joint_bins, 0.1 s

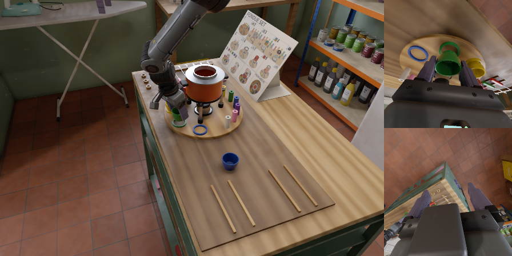R joints 25 -6 -14 79 1 -105 15, 554 -106 318, 0 0 -100, 0 -100 0, 94. L joints 8 61 -63 87 -48 -13 -38, 178 372 81, -22 -21 -95, 71 -71 -1, 57. Torso joints 772. Base. Camera 95 1215 735, 3 -76 -65, -100 -4 0

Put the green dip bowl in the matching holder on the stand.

128 128 128 128 128 128 128 255 128 128 128 128 128 128 128 137 128 128 128 128
